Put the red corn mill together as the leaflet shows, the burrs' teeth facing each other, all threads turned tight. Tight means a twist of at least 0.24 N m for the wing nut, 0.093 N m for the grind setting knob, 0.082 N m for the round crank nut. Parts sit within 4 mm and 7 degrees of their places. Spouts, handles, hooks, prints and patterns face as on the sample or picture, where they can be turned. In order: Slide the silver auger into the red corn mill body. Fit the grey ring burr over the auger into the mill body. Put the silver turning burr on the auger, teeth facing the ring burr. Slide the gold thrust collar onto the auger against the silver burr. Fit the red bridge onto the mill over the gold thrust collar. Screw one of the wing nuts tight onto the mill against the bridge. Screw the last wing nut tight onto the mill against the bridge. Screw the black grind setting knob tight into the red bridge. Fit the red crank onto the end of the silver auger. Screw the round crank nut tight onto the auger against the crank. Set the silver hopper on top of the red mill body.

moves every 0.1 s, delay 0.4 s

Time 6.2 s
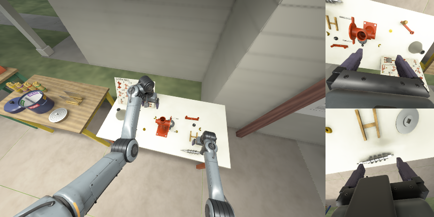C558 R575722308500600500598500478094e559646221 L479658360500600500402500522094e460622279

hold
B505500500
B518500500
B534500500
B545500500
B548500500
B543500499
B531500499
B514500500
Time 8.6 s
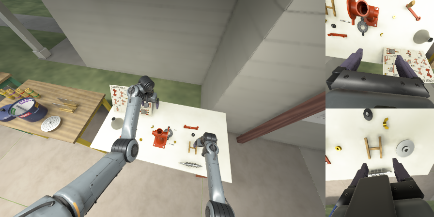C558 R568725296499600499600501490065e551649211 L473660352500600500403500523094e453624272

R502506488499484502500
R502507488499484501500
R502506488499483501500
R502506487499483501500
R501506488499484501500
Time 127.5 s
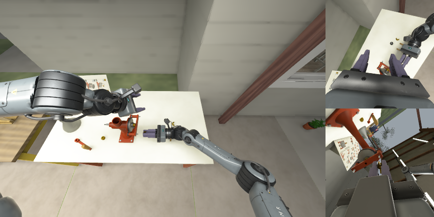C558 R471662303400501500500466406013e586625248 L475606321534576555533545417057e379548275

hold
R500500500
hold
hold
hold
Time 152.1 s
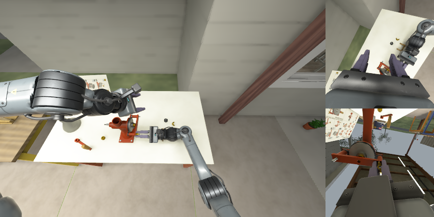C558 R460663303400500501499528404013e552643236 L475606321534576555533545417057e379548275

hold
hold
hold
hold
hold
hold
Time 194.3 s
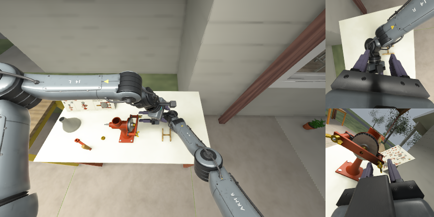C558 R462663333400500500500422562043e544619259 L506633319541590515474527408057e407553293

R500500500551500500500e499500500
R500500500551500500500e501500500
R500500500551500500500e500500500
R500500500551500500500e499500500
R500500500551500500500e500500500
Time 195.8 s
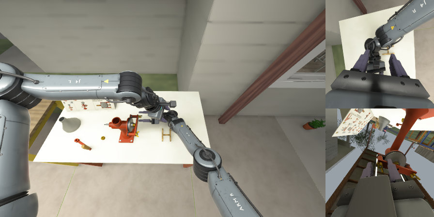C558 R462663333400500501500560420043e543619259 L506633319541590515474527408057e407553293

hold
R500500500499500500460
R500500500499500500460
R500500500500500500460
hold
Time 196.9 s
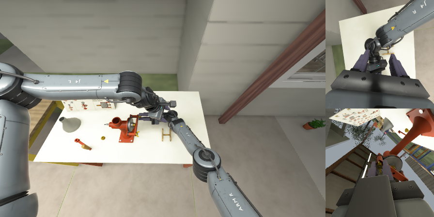C558 R461663333400500500500577436014e542619259 L506633319541590515474527408057e407553293

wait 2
R500500500497500500500
R500500500486500500500
R500500500473500500500
R500500500460500500500
R500500500451500500500
R500500500448500500500
R500499500447500500500
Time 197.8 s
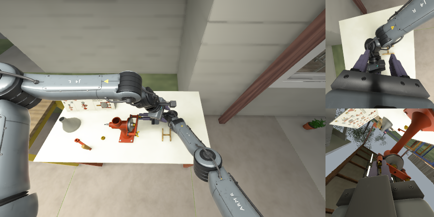C558 R461663333400500500500566425013e543619259 L506633319541590515474527408057e407553293

R500499500447500500500
R500499500446500500500
R500499500446499500500
R500499501447499500500e491496501
R500499501447500500500e499499500
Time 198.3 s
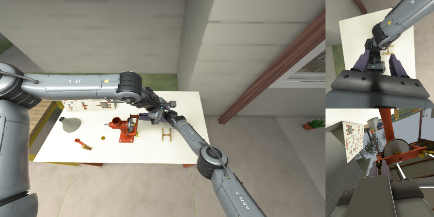C558 R461663333400500501499479402013e547617261 L506633319541590515474527408057e407553293

R500500501447500500500e501500500
R500500501447500500500e500500500
R500500501447500500500e500500500
R500500501446499500500e499499500
R500500501446499500500e499500500
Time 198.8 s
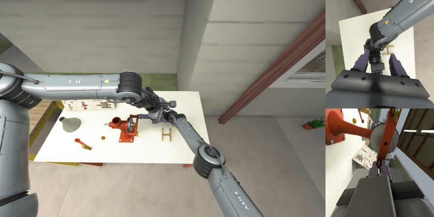C558 R461663333400500501500405467013e544616261 L506633319541590515474527408057e407553294

R500500501446500500500e499499501
R500500501447500500500e498498501
R500500501447499500500e499499500
R499501501446499499500e500500500
R499501500446499499500e500499500
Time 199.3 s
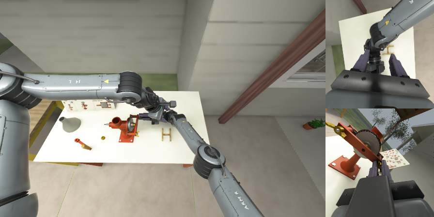C558 R461663333400500501501423563013e544616261 L506633319541590515474527407057e407553294

R500501500446500500500e498499500
R500501500447500500500e498499500
R499501500446499500500e499499500
R499501500446499500500e499500500
R499500500446499500500e499499501
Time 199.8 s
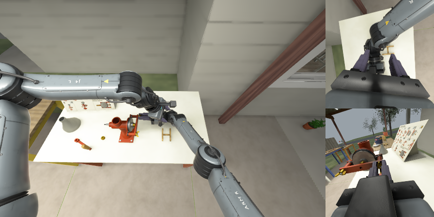C558 R461663333400500501501513599013e544616261 L506633319541590515474527408057e407553293

R499500500447499500500e500499500
R499500500447499500500e498499500
R499500500446499500500e494497500
R499500499448499500500
R499500499456499500500e493497501
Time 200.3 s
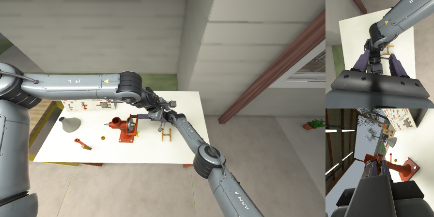C558 R461663333400500501500591540013e544616261 L506633319541590515474527408057e407552293

R499500500465499500500
R499500500480499500500e498500499
Re504500500
Re502499501
Re500498501
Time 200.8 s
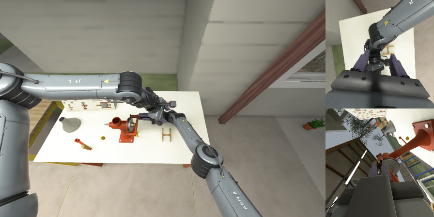C558 R461663333400500501500588452013e542615261 L506633319541590515474527407057e407553293

Re499498501
Re499498501
R499500500500500499530e499498501
R500500500
hold
hold
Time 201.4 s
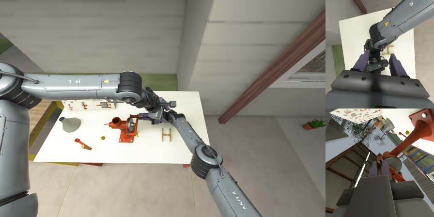C558 R461663333400500500500582442013e541615261 L506633319541590515474527408057e407553293

hold
hold
hold
hold
hold
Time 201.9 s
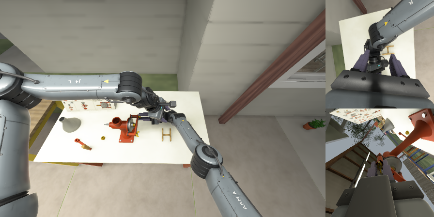C558 R461663333400500501500581442028e541615261 L506633319541590515474527408057e407553293

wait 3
R500500500502500500500
R500500500513500500500
R500500500526500500500
R500500500539500500500
R501500500547500500500
R500500500550500500500
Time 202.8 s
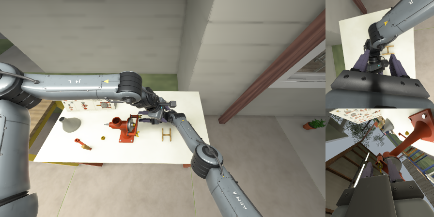C558 R461663333400501500500584445043e541615261 L506633319541590515474527408057e407553293

R500501500550500500500
R500500500551500500500
R500500500551500500500
R500500500551500500500
R499500500550500500500e497502498
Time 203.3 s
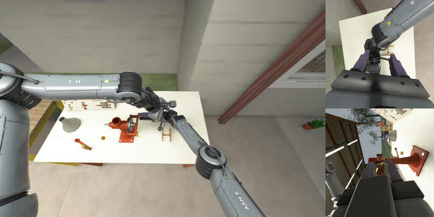C558 R461663333400500500500597523043e546617261 L506633319541590515474527408057e407553293

R499500500550500500500
R501500501551501500500e503500500
R500500499551500500500
R501500500551500499500e502500500
R499501500551500499500e503500501
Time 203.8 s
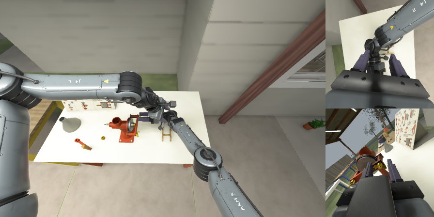C558 R461663333400500500500537593043e543618259 L506633319541590515474527407057e407553293

R501500501551500500500e503499501
R500500500551500500500
R499500500551500500500e501500500
R499500499551500500500
R501499501551500500500e501499500
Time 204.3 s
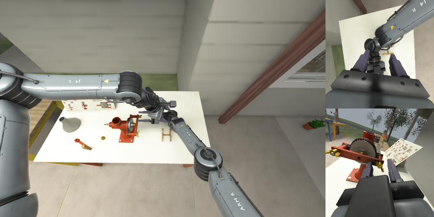C558 R461663333400501500500444583043e544618259 L506633319541590515474527408057e407553293

R500500500551500500500e500499500
R500500500551500500500e501500500
R500501499551500499500e500500500
R500500500552500500500e501499500
R500500500551500500500
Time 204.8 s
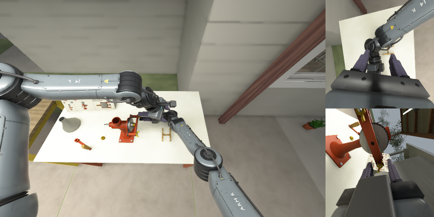C558 R461663333400500500500400501043e543618259 L506632319541590515474527408057e407552293

R500500500551500500500e499501499
R500500499551500500500e500499500
R500499500551500500500e501499500
R500500500551500499500e500500500 L500500500
R500500500551500499500e499501500
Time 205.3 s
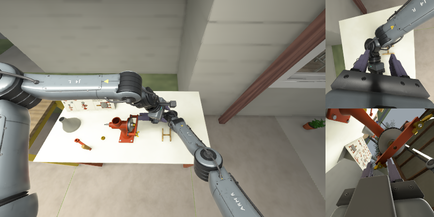C558 R461663333400500500499443418043e544619259 L506633319541590515474527408057e407553293

R500500500551500500500e498501500
R500500500550500500500e496501499
R500500500542500500500e493501498
R500500500533500500500e497500499
R500500500518500500500
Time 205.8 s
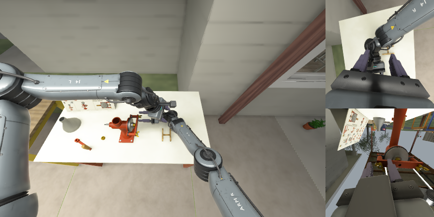C558 R461663333400501501500536407043e544619259 L506633319541590515474527408057e407553293

R500500501506500500500
R500500500
hold
hold
hold
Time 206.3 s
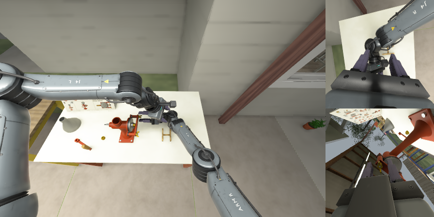C558 R461663333400500501500582442043e542619259 L506633319541590515474527408057e407553293

hold
R500500500500500500460
R500500500500500500460
R500500500500500500460
R500500500500500500463
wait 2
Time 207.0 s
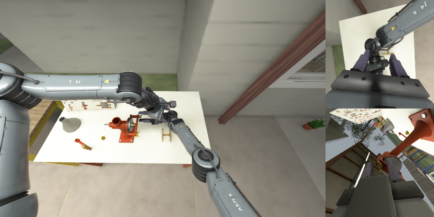C558 R461663333400500501500582442043e542619259 L506633319541590515474527408057e407553293

hold
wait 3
R500500500493500500500
R500500500480500500500
R500500500466500500500
R500500500454500500500
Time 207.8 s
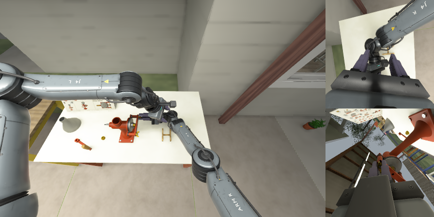C558 R461663333400500501500582443013e541619259 L506633319541590515474527408057e407553293

R500500500448500500500
R500500500447500500500
R500500500447499500500
R500500501446499500500
R500500501446500500500e492495502
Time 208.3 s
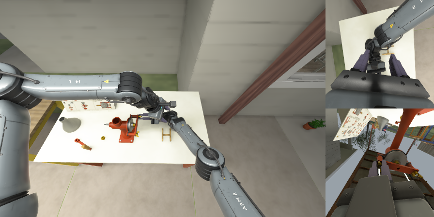C558 R461663333400500501499537407013e545618260 L506633319541590515474527408057e407553293

R500500501447500500500e499498501
R500500501447499500500e500499500
R500500501446499500500
R500500501446499500500e499498500
R500500501447500500500e503500500
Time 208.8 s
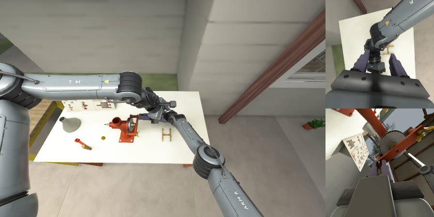C558 R461663333400500501500440420013e544616261 L506633319541590515474527408057e407553294

R500500501447500499500e502499501
R499500501447500499500e500499501
R499500501446500500500e500500500
R499500501446499500500e499500500
R499500501447499500500e499500500
